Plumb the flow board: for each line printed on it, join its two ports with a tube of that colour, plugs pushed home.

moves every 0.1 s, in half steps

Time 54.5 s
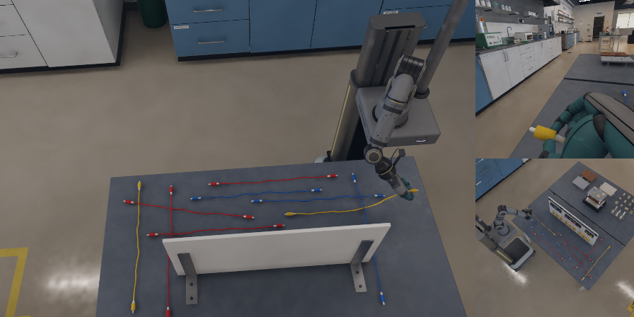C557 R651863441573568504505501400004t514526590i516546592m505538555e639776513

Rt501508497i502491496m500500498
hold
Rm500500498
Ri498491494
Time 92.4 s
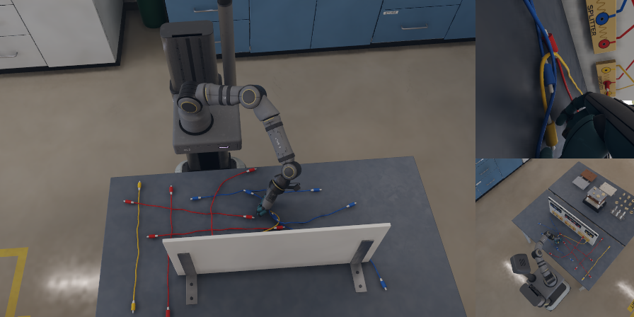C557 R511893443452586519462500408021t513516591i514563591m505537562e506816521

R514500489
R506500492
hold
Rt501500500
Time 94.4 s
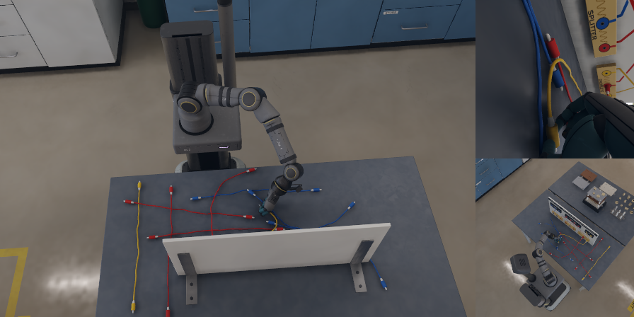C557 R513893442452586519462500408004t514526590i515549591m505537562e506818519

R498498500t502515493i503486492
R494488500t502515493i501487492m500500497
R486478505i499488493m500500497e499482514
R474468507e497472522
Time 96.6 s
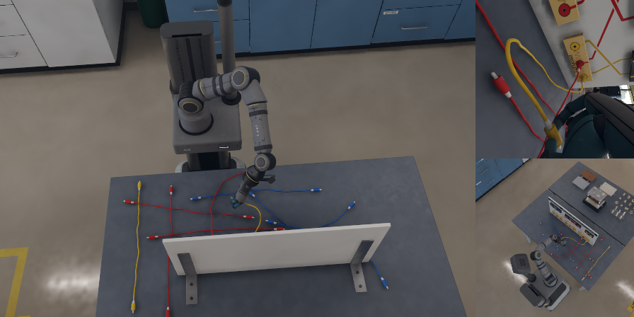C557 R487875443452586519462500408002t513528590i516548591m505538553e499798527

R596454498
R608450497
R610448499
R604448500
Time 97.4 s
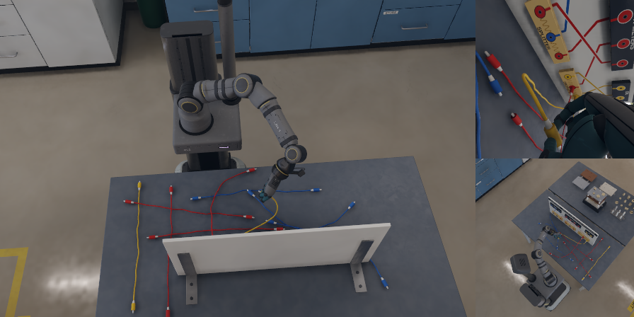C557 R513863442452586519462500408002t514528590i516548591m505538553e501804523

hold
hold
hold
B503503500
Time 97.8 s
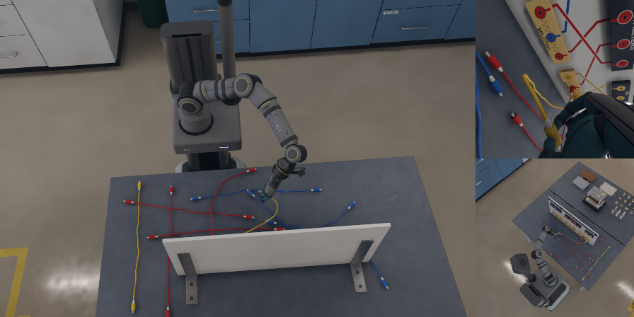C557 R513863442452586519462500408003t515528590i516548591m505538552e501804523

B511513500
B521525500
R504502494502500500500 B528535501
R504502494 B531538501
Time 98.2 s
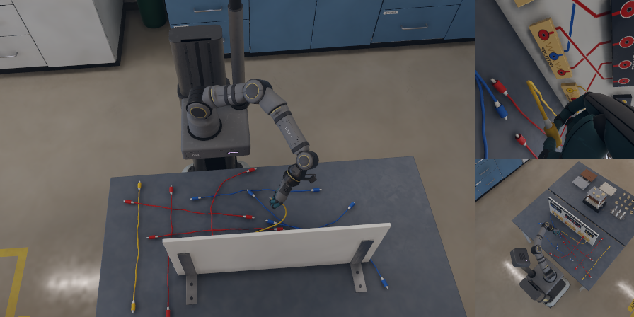C557 R525863434452586520462500407003t515528590i516548591m505538552e511804516

B528535500
B521525500
B510512500
hold
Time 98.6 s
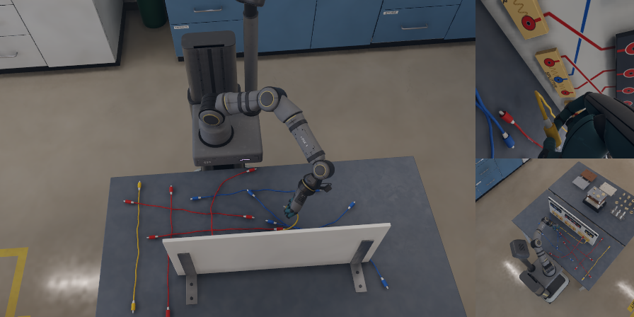C557 R534863427452586520462501407003t515527590i516548591m505538552e522803507

hold
hold
hold
hold
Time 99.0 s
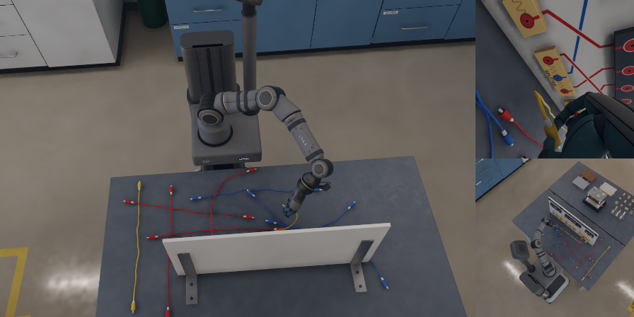C557 R534863427453586520462500407003t515527590i516548591m505538552e522804508

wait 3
R486476497502488500500
R470450493504476498500
R449420486508460496500
R433402479512450495500
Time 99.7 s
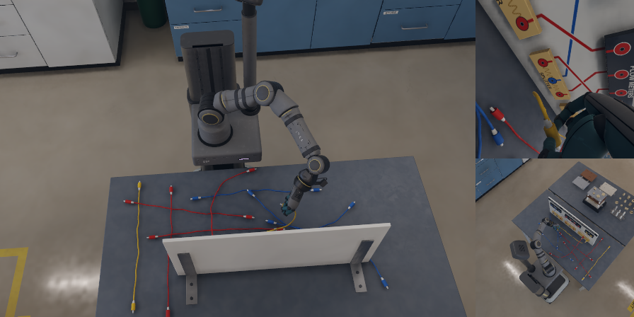C557 R531857426452586517472502404003t515527590i516548591m505538552e519797510

R421394467516440493500
R412396460516436493500
R408404450516432489500
R408416446513430487500
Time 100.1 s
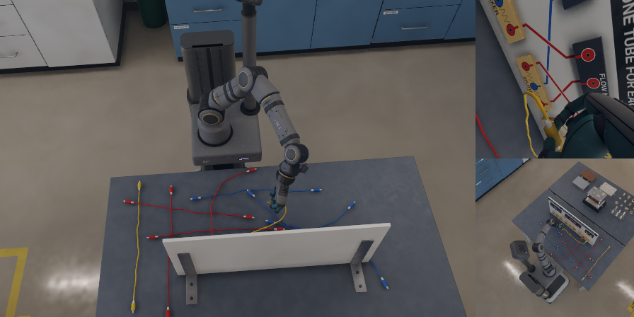C557 R518840420451587507505511401003t515527590i516548591m505538552e503781512

R411432442511430486500
R417448439509428484500
R421462439505428484500
R425474441501428482500
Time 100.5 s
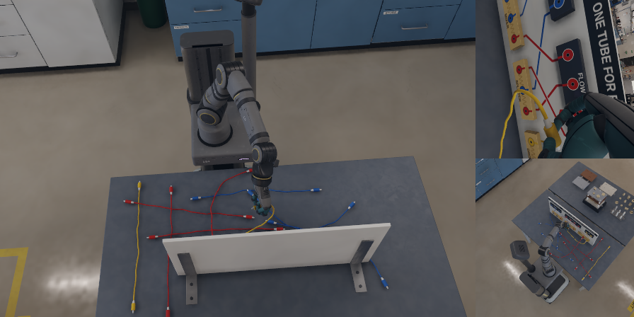C557 R505832411458591496543516411003t515527590i516548591m505538552e486773508

R430484443499428482500
R432492447497428482500
R430496451493428484500
R428500453491428484500
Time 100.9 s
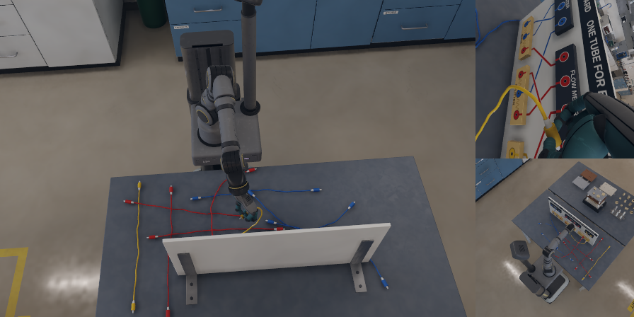C557 R495830402471594482575510435003t515527590i516548591m505538552e478772503

R426498457491426486500
R422496461492426488500
R419492467490426490500
R415488472490426492500i502486490
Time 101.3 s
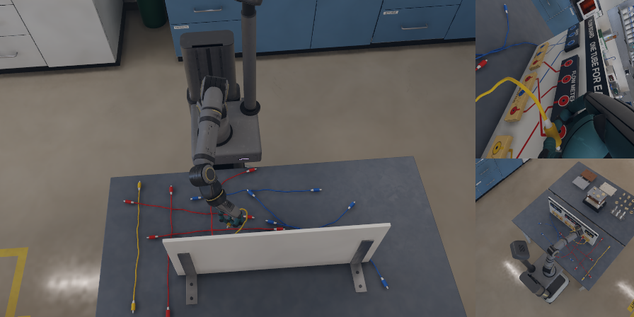C557 R484830396487595470595503468003t515527590i516548591m505538552e473776492

R419486475492430494500
R423484477494438498500
R429486481496458498500
R439486483498476500500
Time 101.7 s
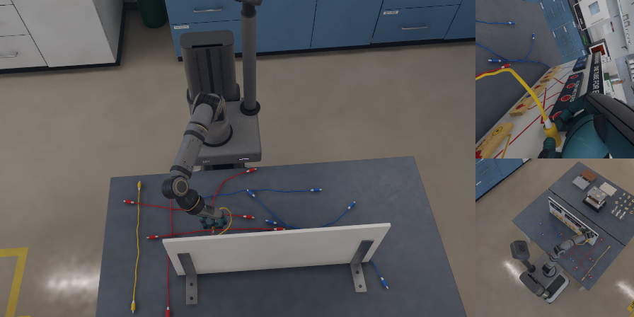C557 R472827392501593464600500502003t515527590i516548591m505538552e466784480

R458490490498490500500
R476494493
hold
hold
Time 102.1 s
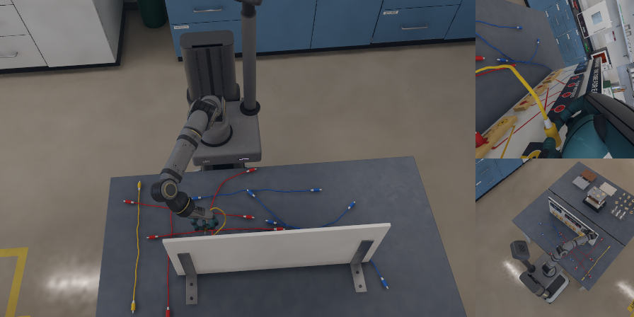C557 R467826390502593463600500507003t515527590i516548591m505538552e463787477

hold
hold
R496518498500496500500e504508492
R492536496498492500500e503512486
R488554495498488500500
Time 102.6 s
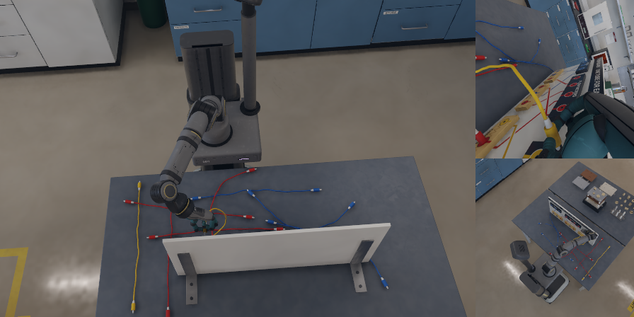C557 R466828390503593463600500508003t515527590i516548591m505538552e463788476

R486556493496486498500
R488542493
R494524490
R498508490
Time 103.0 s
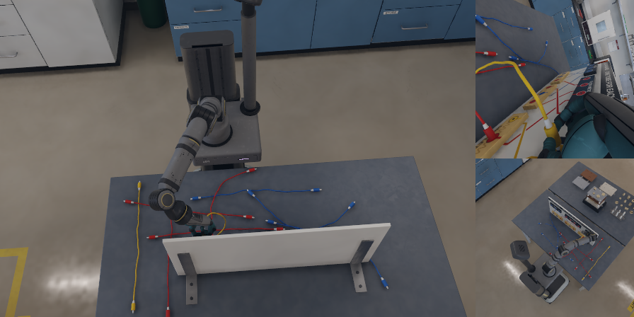C557 R464836389506592462599500514003t515527590i516548591m505538552e462790473

R500502490
R499500488498498500500
R499500488496498500500
R500500492496498500500
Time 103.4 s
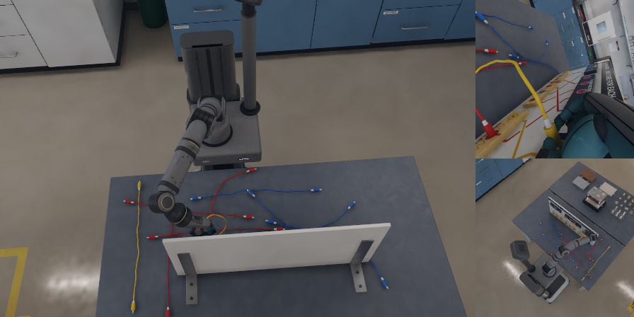C557 R464836387506592461599500515003t515527590i516548591m505538552e462792472

hold
hold
hold
hold
R498500492494496500500t501517491i503484488m500500501
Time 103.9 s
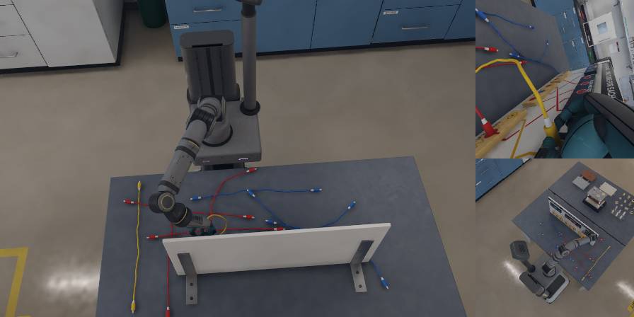C557 R465836387506591460599500516003t516527590i516548591m505538552e462792472

R498500490490494500500t503525483i505477480
R495500486486492499500t503528480i506475477
R495500484484492499500t503529479i506474476
R493500484482490497500
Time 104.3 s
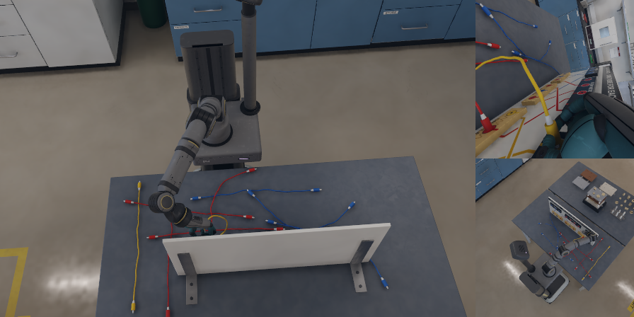C557 R465836386508589455598501520001t517529590i516549591m505538553e461792472

R495498482482490497500t502527480i507473475
hold
R497498486t501524483i507472474m500500499
Rt501524481i507472476
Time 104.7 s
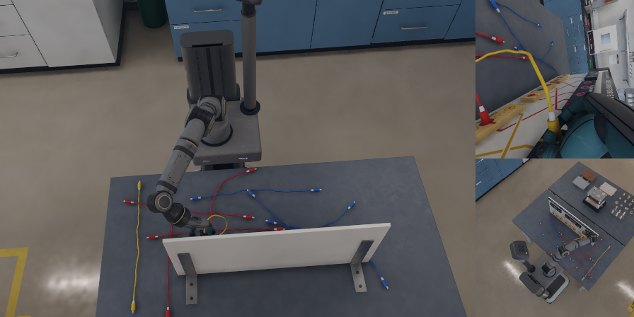C557 R464836385511585449597501524000t519532588i515550591m505538553e461791473

hold
hold
hold
hold
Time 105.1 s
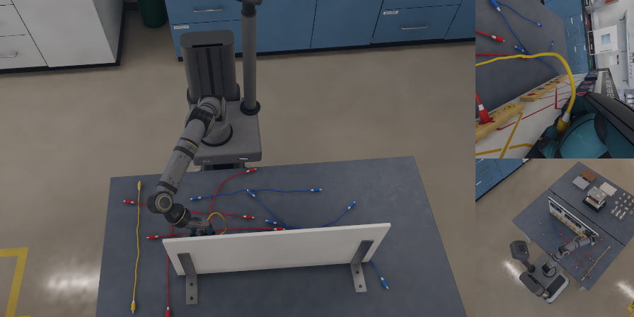C557 R465837384512585449597501524000t522539585i516544590m505538551e461792472

R490494490496500500500t498519485i506475477
R484492489494498500500t497515489i506477479
R481492487494496498500t497514490i506477478
R487490485494494498500t491489509i499504502m500499505
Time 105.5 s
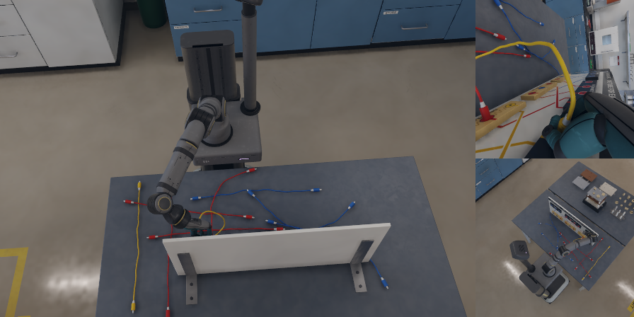C557 R464837383512584447597502525000t525549580i517535588m505538550e460792472

R493496488498494498500t496512492i505481477
R497500486t497514490i506480476
Rt497514488i506480474m500500502
Rt496513489i506481476
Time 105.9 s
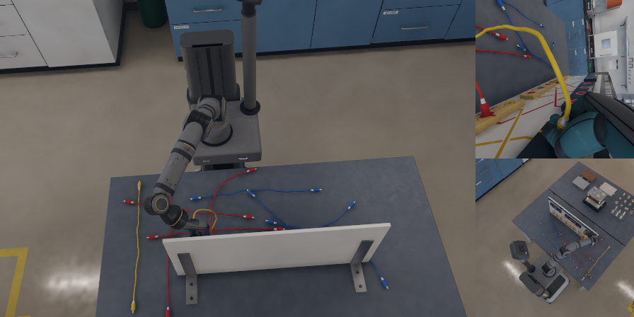C557 R463836383514583447596502528000t525550582i517535589m505538552e459794471

Rm501500501
hold
hold
Rm500499501
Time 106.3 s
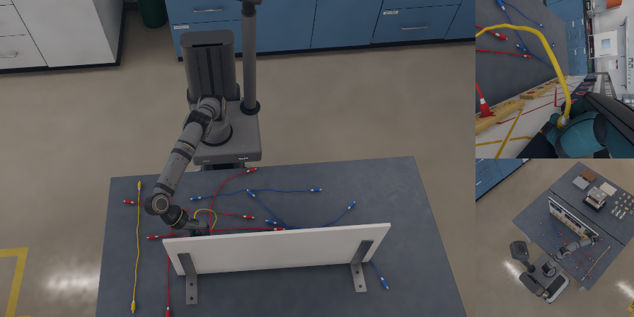C557 R463836383514583447596502528000t526551582i517534589m506539552e459794471

R498500490500504500500
R500498500500512500500
R500498506500518500500t497507494i504487487
Rt499501499i500497498m500500501
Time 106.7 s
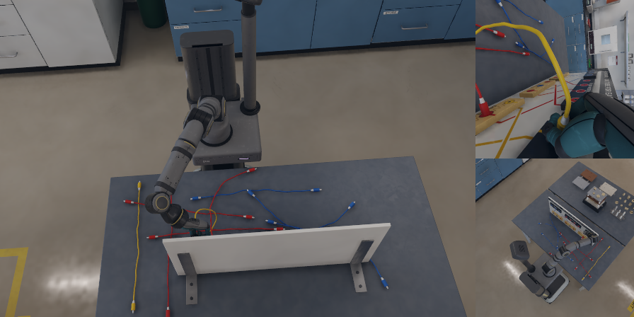C557 R463836383511583445597502523000t526551582i517534589m505539552e460791473

R498498506t500499500i500501500
Rt500499500i500501500
Rt499498500i500501500
Rt499497501i500502500
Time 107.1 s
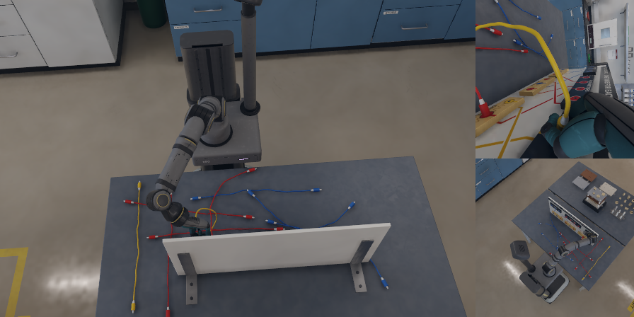C557 R463836384510583445598502519000t527549582i517536590m505539552e461789474

R500500500t496487506i499509501m500498503
Rt490476507i498515501m500496505
Rt487467506i497519501m500499506
Rt490472504m500500509
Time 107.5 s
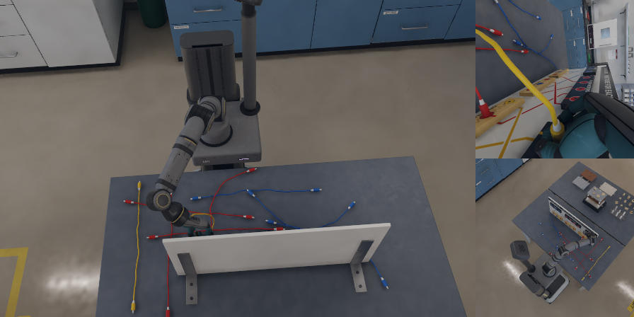C557 R463836384510583445598502520002t519528589i515550591m505536557e461789474

Rt491482500i499508500m500501508
Rm500500504
Rt494496500m500501500
Rt495499499i500501500m500500499
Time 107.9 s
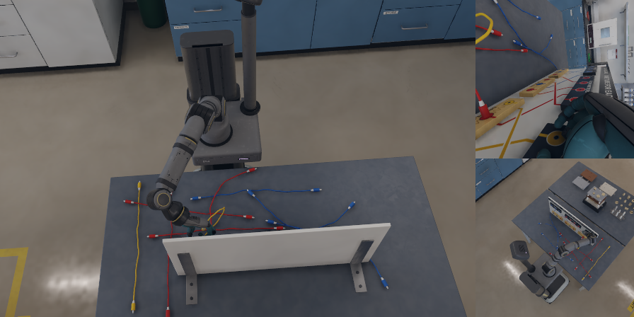C557 R463836384509583445598501519022t515513590i514558592m505537563e461789475

Rt496501499
Rt496502499
Rt497502499
Rt497503499
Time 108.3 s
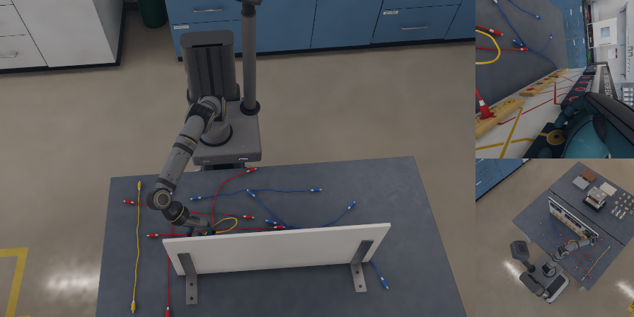C557 R463836384509583445598501519020t515515590i514559592m505537563e461789475

Rt497503499
Rt497504499
Rt497503499
hold
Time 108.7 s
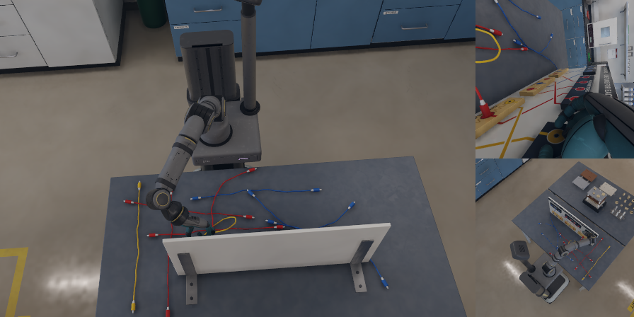C557 R462836384509583445598502519017t515518589i514559592m505537563e461789475

R504494500t496501500
R502480506
R501460518
R499434532
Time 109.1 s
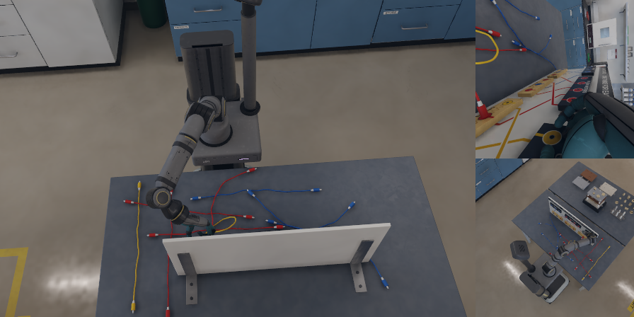C557 R463833385509583445598501519017t513518589i514559592m505537563e461788476

R498426536
R497442530t501501502
Rt502501502
hold
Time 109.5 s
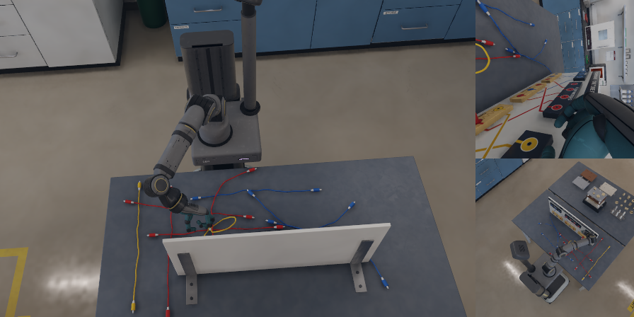C557 R463824390509583445598502519016t512519590i514559592m505537563e461784480

Rt502501500
hold
hold
R498524508508500502500t500498500i500502500
R499550516514500503500t499497500i499503500
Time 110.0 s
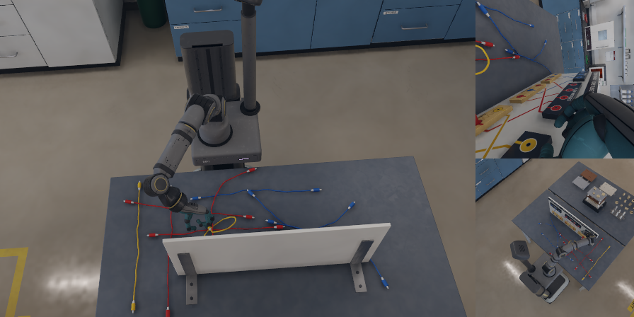C557 R462824390509584446598502520016t514520590i514559592m505537563e461784480

R499572522520500503500t499495500i499504500
R499578524522500503500t500498500
R497582526522500503500t500496500i500504500
R497582526522500505500e511512486
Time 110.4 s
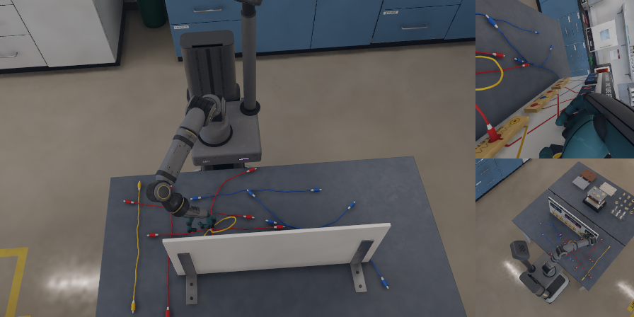C557 R462836394508589456598501520022t514516590i513563592m505537563e462785479

R497582526522500505500t498495501i499505500e513514483
R499582526522500505500t499498500i499502500
R497582526522500505500t499495501i499505501
R499582526522500503500t500498500i500502500
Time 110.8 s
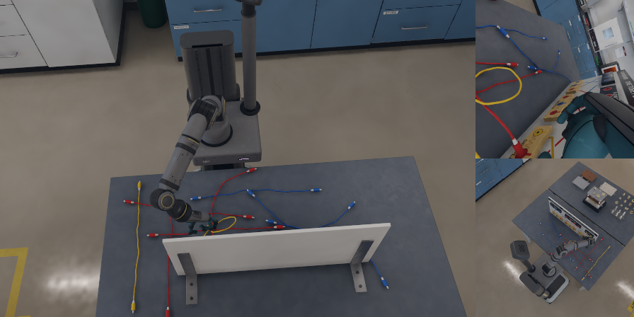C557 R462849399506594467598501520028t512511591i513568592m505537563e464787477

R499582526522500503500t500494504i500505504
R499582526524500503500i500504503
R497582528524500505500t500494505i500506505
R497574526522500505500t500501500i500498498
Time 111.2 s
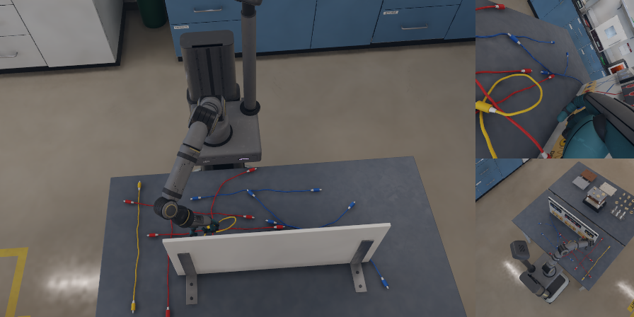C557 R462863403504598479598501520037t512505595i513574596m505537563e464791473

R499532518t500504496i500495496
R498484510508500502500t501507495i501492495
R498446506t501510496i501490497
R498432502t501511498i501490499
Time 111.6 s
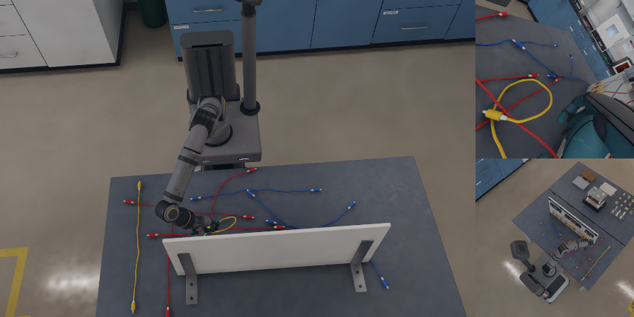C557 R461864406502599485598501520027t513512591i513566591m505537563e464791472

R500446500t500505499i500495500
R500468500t500502500i500496500
hold
Ri500498500
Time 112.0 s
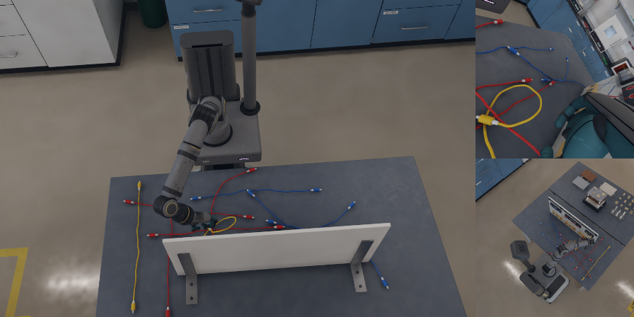C557 R462858406502599485598501520017t513518591i514559591m505537563e464789474

Rt501503500
Rt500501499i500497499
R498500502502500500500t500501500i500499500
R497508518508494502500t500503499i500496499m500500499
R496516536516486503500t501510497i502491496m500500497e510508494
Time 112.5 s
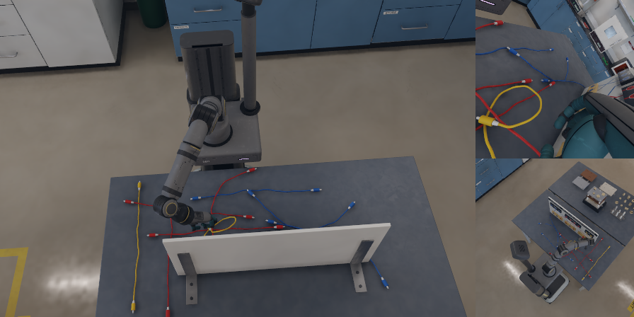C557 R461858407502599487598501520014t514520590i514556591m505537562e464789474

R494530550522480505500t500501500i500499500m500500499
R494544556524478507500i499504502m500500501
R492556554524480507500
R492564550524480507500t500498501
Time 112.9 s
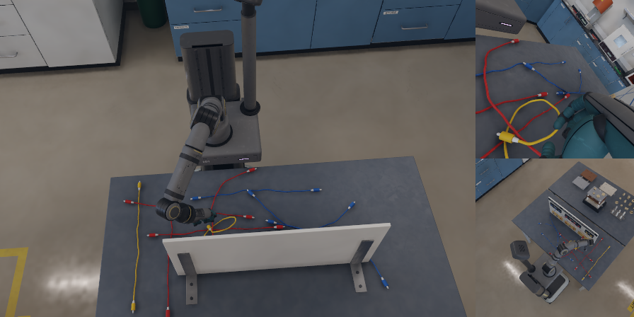C557 R460864415500600499595501531012t514522590i514556592m505537562e465791473

R494568544522482507500i500501500
R494572538520482507500
R495576532516486507500
R495578526512488505500
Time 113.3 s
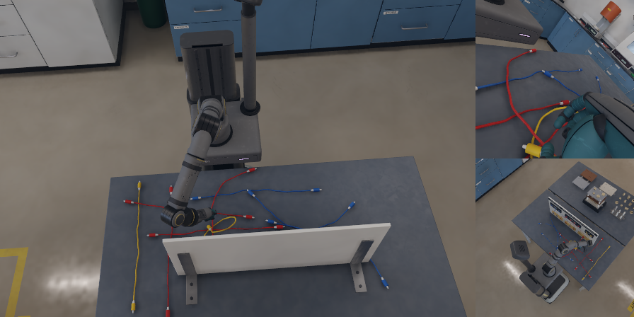C557 R459875422495599510592500540013t514521591i514557592m505537562e466796469

R497574518508492504500
R499568512
R498556506
R498544504e503524486
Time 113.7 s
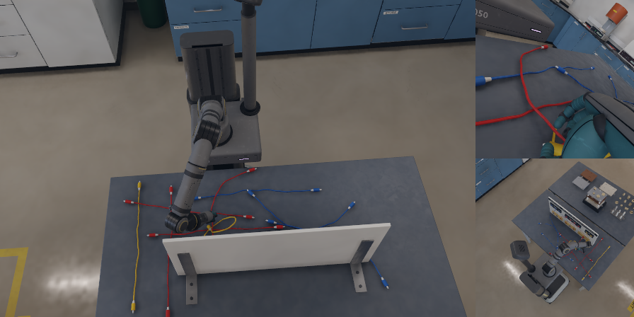C557 R459886425494599513590500543013t514521591i514557592m505537562e466801466

R498532502
R500522500
R506510492
R511502486
